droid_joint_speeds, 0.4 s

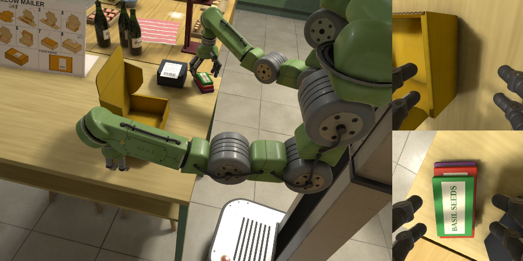R joints 25 -11 76 45 56 -143 -8, 476 -380 846, 0 0 -100, 77 64 0, 77, tips 19 -47 147, 18 47 147, -18 46 147, -18 -47 147. L joints 12 -3 75 32 77 -128 -38, 564 174 865, 10 -49 -87, -16 85 -50, 90, tips 18 53 147, 18 -53 147, -18 -53 147, -18 53 147. Torso joints 644. Base. Camera 219 667 1538, 17 -69 -70, -94 -33 9

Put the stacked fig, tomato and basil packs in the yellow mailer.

[0.00, 0.01, -0.26, 0.11, -0.20, 0.28, -0.20, 0.43, -0.001, 0.008, 0.000, 0.000, -0.010, 0.000, 0.000, -0.010, 0.001, 0.000, 0.006, 0.000, 0.00, 0.00, 0.00, 0.00, 0.00, 0.00, 0.00, 0.29, 0.000, 0.000, 0.000, 0.000, 0.000, 0.000, 0.000, 0.000, 0.000, 0.000, 0.000, 0.000, 0.000, 0.000, 0.000, 0.000]
